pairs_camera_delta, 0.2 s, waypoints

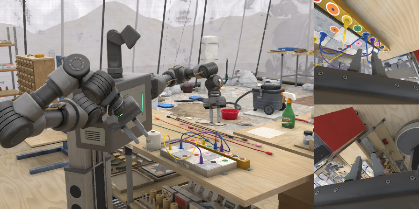R -52 98 1141, 55 72 42, -80 59 5, 24. L 298 82 1900, -2 94 -35, 93 -11 -35, 24. Base. Camera 659, -2 -98 -21

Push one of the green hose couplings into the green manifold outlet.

R: position x=+0 y=+0 z=+1 | L: position x=-13 y=-20 z=+51 rotation rx=-1.6 ry=+20.6 rz=-15.3 | base forward=+0 left=+0 turn_left=-0.1
